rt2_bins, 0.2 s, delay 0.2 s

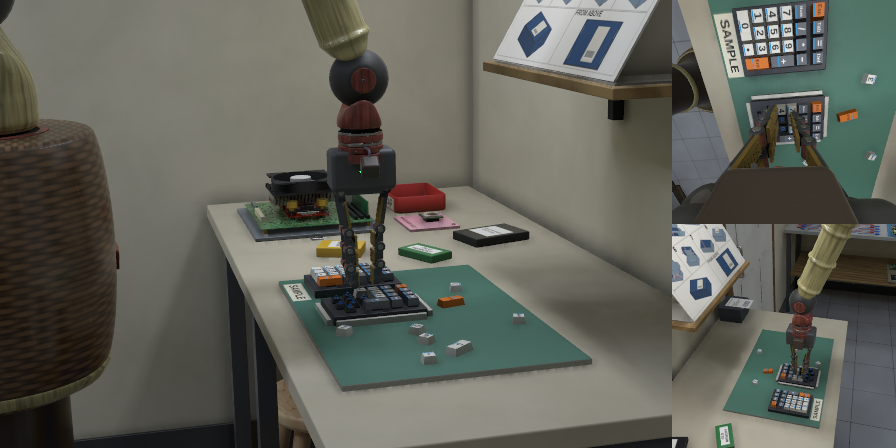R 549 -58 65, 0 0 -100, 100 -9 0, 20. Base. Camera 130 -1501 483, 25 94 -23, 96 -26 -3

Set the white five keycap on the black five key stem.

0 139 90 126 129 128 70 209 128 128 128
